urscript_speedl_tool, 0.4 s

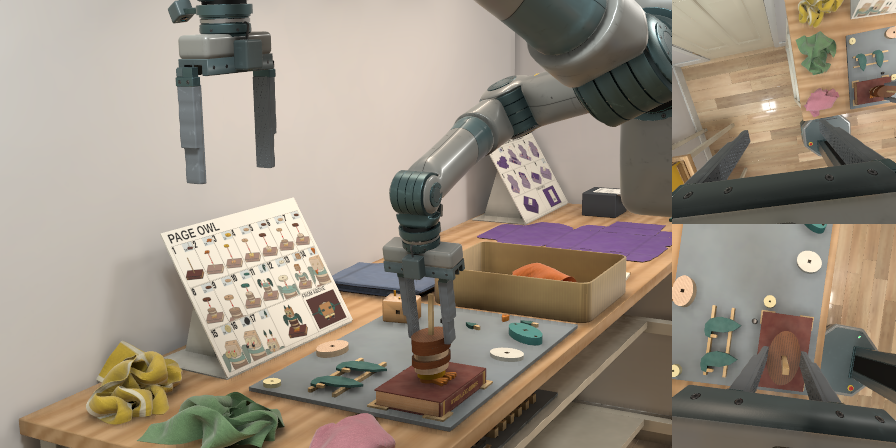R 149 557 1740, 11 98 18, 85 0 -53, 57. L -137 197 1329, 0 100 0, 55 0 83, 128. Base. Camera 680, -1 20 98, 100 3 0

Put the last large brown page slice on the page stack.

speedl(in_tool([0.000, 0.001, 0.001, 0.00, 0.01, 0.00]), a=5) # right
rq_move(112) # right
speedl(in_tool([0.000, 0.000, 0.000, 0.00, 0.00, 0.00]), a=5) # left
rq_move(0) # left
set_base([0.000, 0.000, 0.000])
